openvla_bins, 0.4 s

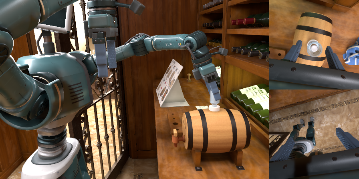R -65 -55 537, 6 96 26, -8 26 -96, 110. L 295 16 807, 40 89 21, -6 26 -96, 62. Base. Camera 502, -6 -96 -26

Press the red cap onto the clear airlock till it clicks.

128 128 128 128 128 128 255 106 97 137 128 128 128 144 128 128 128
